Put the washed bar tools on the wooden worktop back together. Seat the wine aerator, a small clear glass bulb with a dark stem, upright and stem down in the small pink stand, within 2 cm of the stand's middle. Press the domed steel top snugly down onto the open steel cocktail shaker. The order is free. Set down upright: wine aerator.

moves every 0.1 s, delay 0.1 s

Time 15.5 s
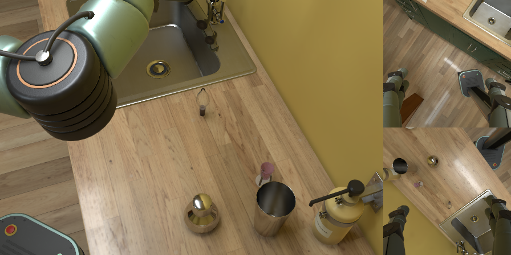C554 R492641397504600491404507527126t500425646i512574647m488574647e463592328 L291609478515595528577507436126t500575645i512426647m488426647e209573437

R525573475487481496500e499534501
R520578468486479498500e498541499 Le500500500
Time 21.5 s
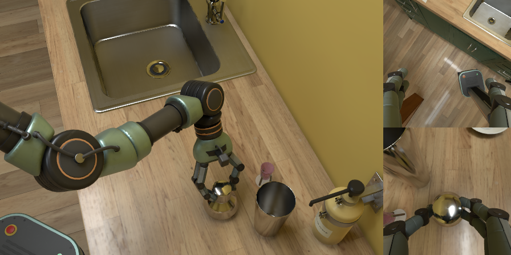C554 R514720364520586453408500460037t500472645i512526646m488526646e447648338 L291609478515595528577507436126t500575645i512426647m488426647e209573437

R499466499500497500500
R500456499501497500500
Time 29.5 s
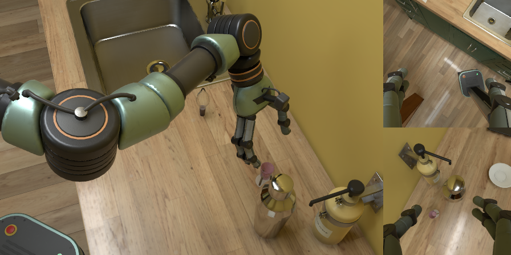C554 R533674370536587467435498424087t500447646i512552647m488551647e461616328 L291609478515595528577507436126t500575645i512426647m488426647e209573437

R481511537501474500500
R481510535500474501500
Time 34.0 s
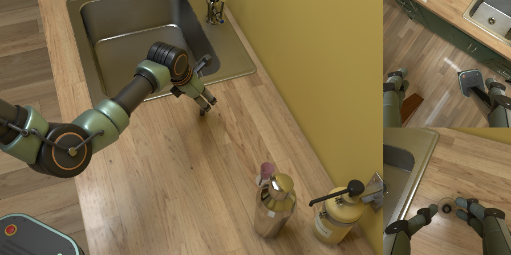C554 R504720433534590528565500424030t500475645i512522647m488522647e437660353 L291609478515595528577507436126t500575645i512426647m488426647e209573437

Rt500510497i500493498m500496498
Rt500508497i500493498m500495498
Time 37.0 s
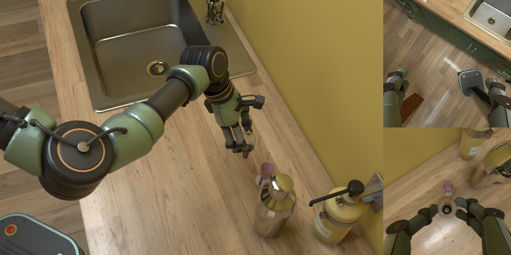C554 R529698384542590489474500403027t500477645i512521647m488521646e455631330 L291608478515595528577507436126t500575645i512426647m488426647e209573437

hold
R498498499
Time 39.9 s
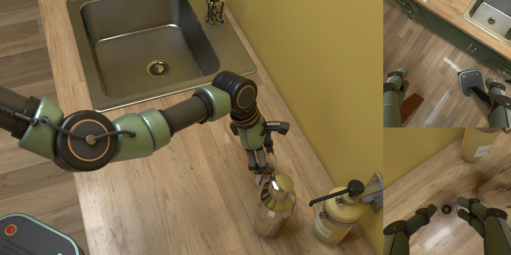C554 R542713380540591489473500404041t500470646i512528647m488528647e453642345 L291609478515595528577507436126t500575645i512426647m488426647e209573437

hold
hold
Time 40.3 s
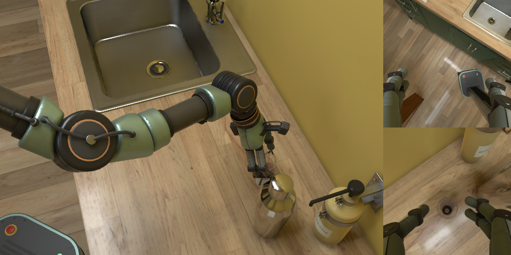C554 R542713380540591489473500404061t500460646i512538647m488539646e453642345 L291608478515595528577507436126t500575645i512426647m488426647e209573437

hold
hold
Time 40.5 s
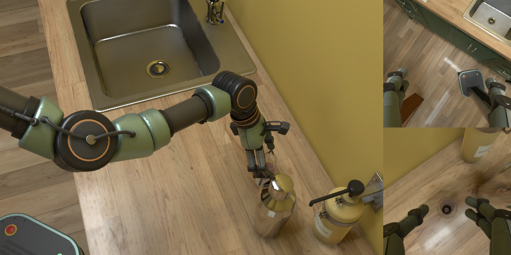C554 R542713380540591489473500404061t500460646i512538647m488539646e453642345 L291608478515595528577507436126t500575645i512426647m488426647e209573437

R500495499
R499489499
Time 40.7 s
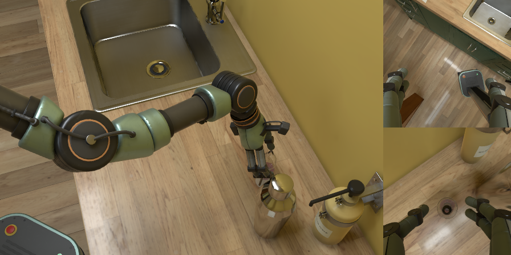C554 R542713380540591489473500404061t500460646i512538647m488539646e453642345 L291608478515595528577507436126t500575645i512426647m488426647e209573437

R498481499
R497474500
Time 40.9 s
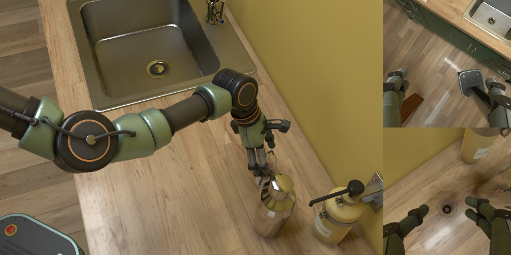C554 R542709380540591489473500404061t500460646i512538647m488539646e454641343 L291609478515595528577507436126t500575645i512426647m488426647e209573437

R495468500
R491464501
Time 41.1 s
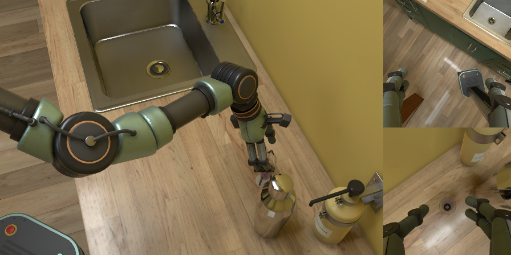C554 R541703381540591489473500404061t500460646i512538647m488539646e455638339 L291608478515595528577507436126t500575645i512426647m488426647e209573437

R487466502
R485470503
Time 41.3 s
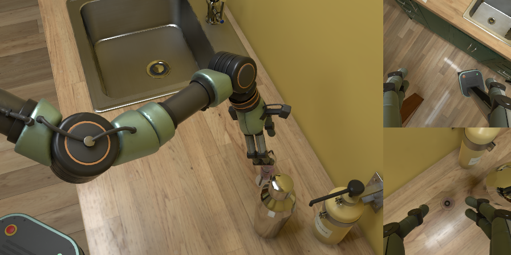C554 R539696381541591489473500404061t500460646i512539647m488539646e456633335 L291608478515595528577507436126t500575645i512426647m488426647e209573437

R485477504
R487481503
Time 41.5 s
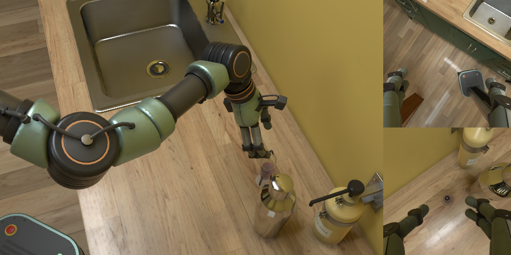C554 R536691382541591489473500404061t500460646i512539647m488539646e457628331 L291608478515595528577507436126t500575645i512426647m488426647e209573437

R491488502
R495493500
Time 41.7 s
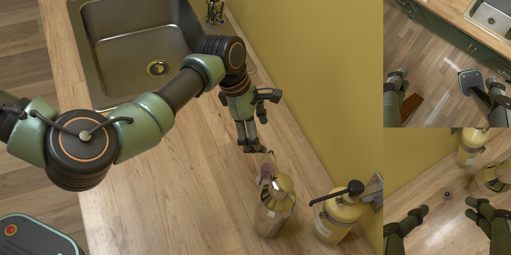C554 R534688383541591489473500404061t500460646i512539647m488539646e458625330 L291609478515595528577507436126t500575645i512426647m488426647e209573437

hold
hold
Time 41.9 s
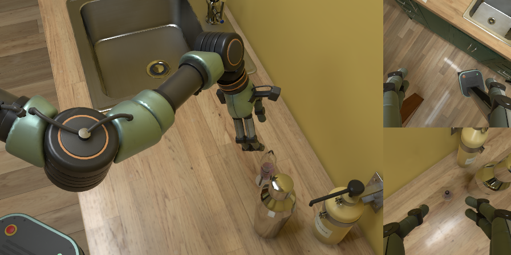C554 R533688383540591489473500404061t500460646i512539647m488539646e458624329 L291609478515595528577507436126t500575645i512426647m488426647e209573437

hold
hold
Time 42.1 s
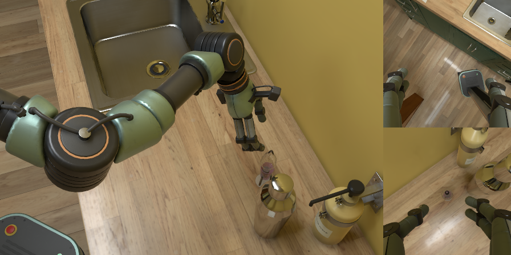C554 R533688383540591489473500404061t500460646i512539647m488539646e458624329 L291608478515595528577507436126t500575645i512426647m488426647e209573437

hold
hold
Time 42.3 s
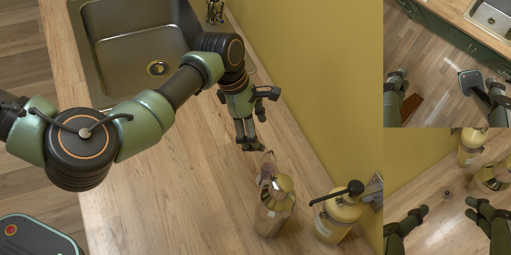C554 R533688383540591489473500404061t500460646i512539647m488539646e458624329 L291608478515595528577507436126t500575645i512426647m488426647e209573437

hold
hold
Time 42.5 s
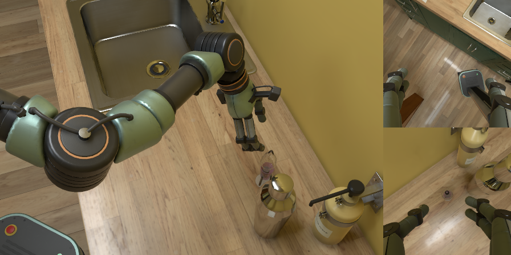C554 R533688383540591489473500404061t500460646i512539647m488539646e458624329 L291608478515595528577507436126t500575645i512426647m488426647e209573437

hold
hold
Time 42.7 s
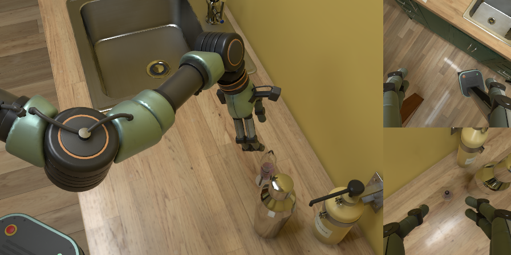C554 R533688383540591489473500404061t500460646i512539647m488539646e458624329 L291608478515595528577507436126t500575645i512426647m488426647e209573437

done
